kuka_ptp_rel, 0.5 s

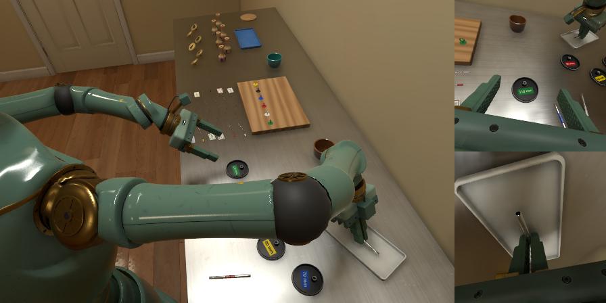R joints -39 109 15 82 -122 86 -80, 381 -666 19, -22 -43 -88, 89 -45 0, 5. L joints 80 -2 -84 93 57 -53 -133, 447 -248 107, 29 -79 -54, -94 -35 0, 88. Torso joints 294. Camera -55 -570 691, 60 34 -72, 44 -90 -6

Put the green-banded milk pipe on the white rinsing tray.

R: PTP_REL {A1 0.64, A2 -0.27, A3 0.35, A4 0.24, A5 -0.81, A6 1.19, A7 -0.61}
R: GRIP(19.6)
L: PTP_REL {A1 -0.16, A2 0.05, A3 -0.07, A4 -0.02, A5 -0.14, A6 0.14, A7 -0.06}
SET_torso({t1 1.1})
